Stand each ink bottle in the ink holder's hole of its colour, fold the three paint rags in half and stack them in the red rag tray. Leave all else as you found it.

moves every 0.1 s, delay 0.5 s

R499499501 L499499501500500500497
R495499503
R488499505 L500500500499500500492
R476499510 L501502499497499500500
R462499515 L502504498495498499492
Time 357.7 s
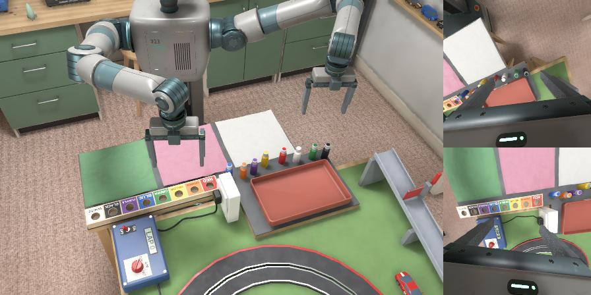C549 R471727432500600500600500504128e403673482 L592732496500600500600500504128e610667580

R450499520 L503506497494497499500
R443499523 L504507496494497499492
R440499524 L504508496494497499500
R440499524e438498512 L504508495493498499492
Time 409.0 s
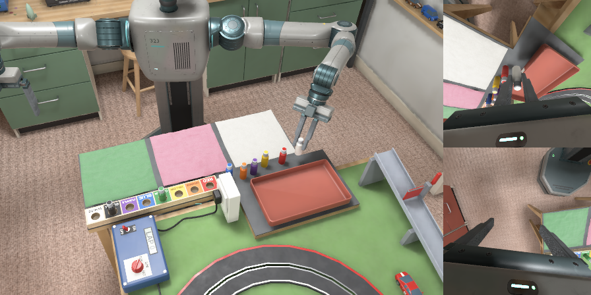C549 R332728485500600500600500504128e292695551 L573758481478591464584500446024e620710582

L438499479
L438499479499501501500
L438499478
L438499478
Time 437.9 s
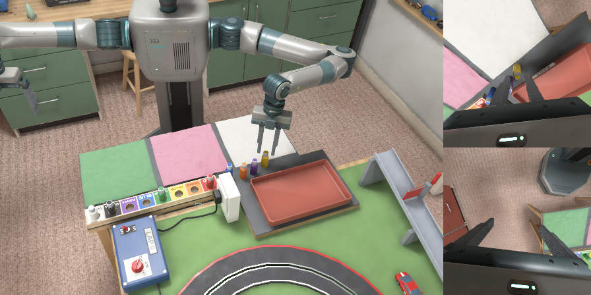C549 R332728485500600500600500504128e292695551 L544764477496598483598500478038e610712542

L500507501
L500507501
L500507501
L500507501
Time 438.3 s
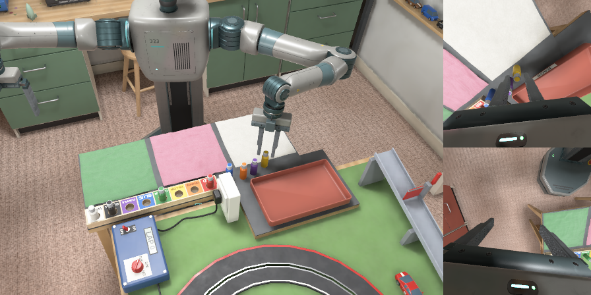C549 R332728485500600500600500504128e292695551 L544767477496598483598500478038e611713543

L501506501
L501506501
L501506500
L500507500
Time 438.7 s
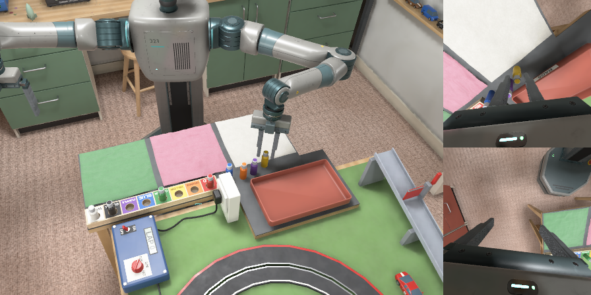C549 R332728485500600500600500504128e292695551 L544769477496598483598500478038e611714543

L500507501
L500506501
hold
hold
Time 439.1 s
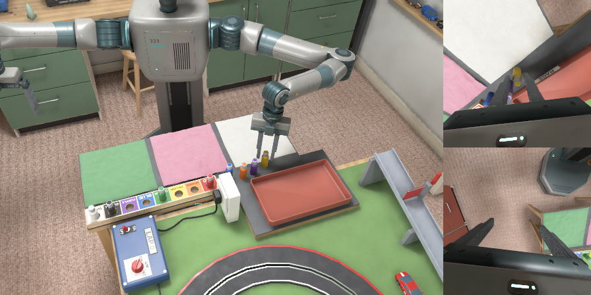C549 R332728485500600500600500504128e292695551 L544772477496598483598500478038e611715543

hold
hold
L500499501500500499496
hold
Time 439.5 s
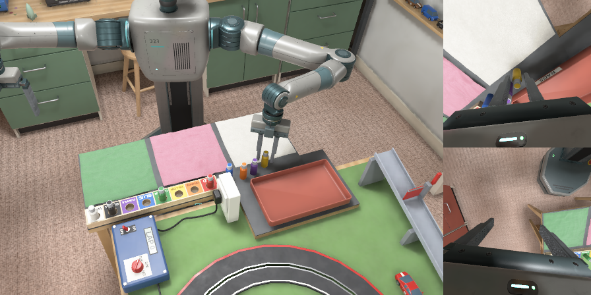C549 R332728485500600500600500504128e292695551 L544774477496598483598500478038e611716543

hold
L500499501500500500496
hold
L500499501499500500496
hold
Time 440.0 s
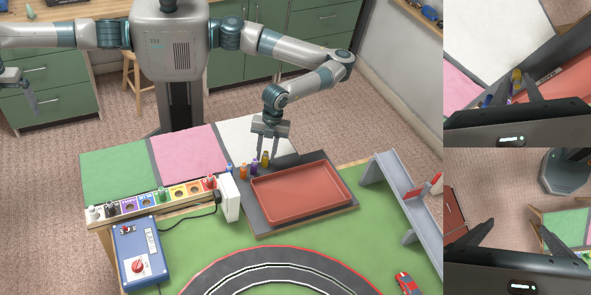C549 R332728485500600500600500504128e292695551 L544774477496599483598500478034e611716543

L500499501500500500496
hold
L501500500500500500496
hold
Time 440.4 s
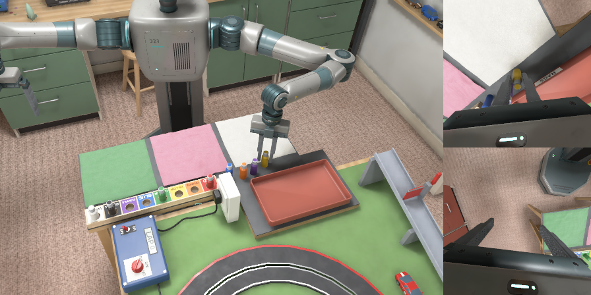C549 R332728485500600500600500504128e292695551 L544774477496599483598500478026e611716543

hold
hold
hold
L500492501
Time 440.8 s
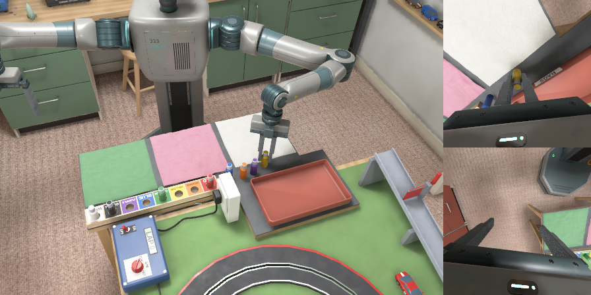C549 R332728485500600500600500504128e292695551 L544774477497599483598500478024e611716543

L500484501
L500472501
L500463501
L500455501
L498450500
L491449497500501500500e491479483
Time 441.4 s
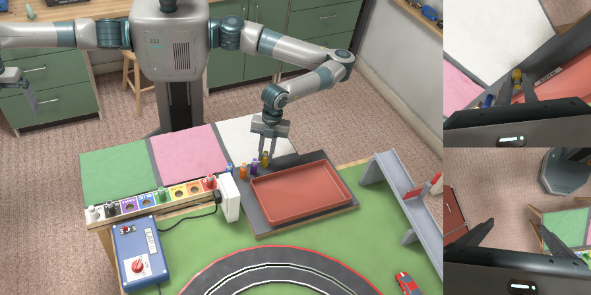C549 R332728485500600500600500504128e292695551 L544774477497598483598500478024e611716543

L481452492500502500500e485479473
L466465485500504500500e477482461
L453479478500505500500e470487452
L445491474500506500500
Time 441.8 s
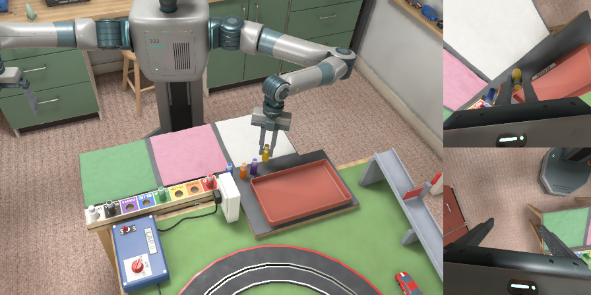C549 R332728485500600500600500504128e292695551 L544762476497598482598500478024e610711541

L442497473500505500500
L442499473500506501500
L442499473500505501500
L442499473500506501500
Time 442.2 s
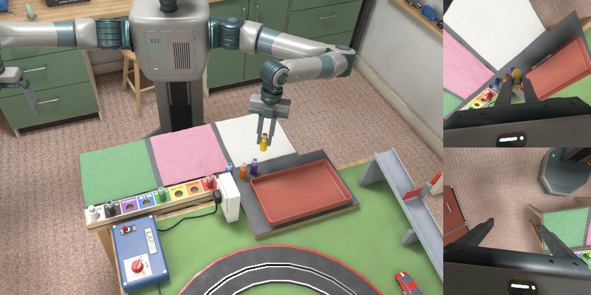C549 R332728485500600500600500504128e292695551 L537747473496598483597500475024e604705530

L441500474499506500500
L442500474499506500500
L444500474499505500500e451494465
L448499476499505501500
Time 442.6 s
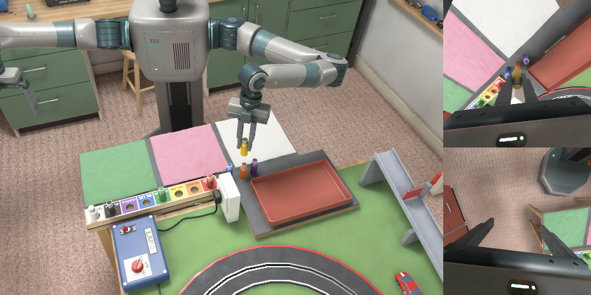C549 R332728485500600500600500504128e292695551 L518746464495599484595500469024e591703513

L452499478499505501500
L456498480499505501500
L460499481
L463500483499503500500
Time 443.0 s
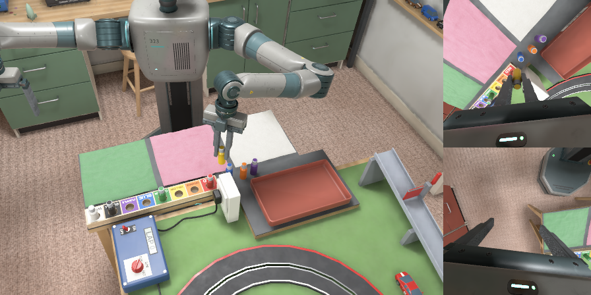C549 R332728485500600500600500504128e292695551 L499746455494599484593500463024e574702500

L466501485499503500500
L470505487499504501500
L475510488
L482518491500502501500
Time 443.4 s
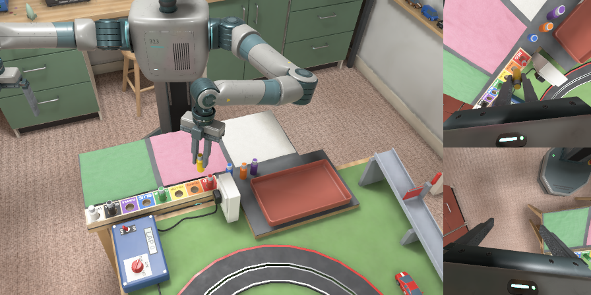C549 R332728485500600500600500504128e292695551 L483746447493599485591500458024e561701492

L488523494
L493527498
L497529500
L500529501
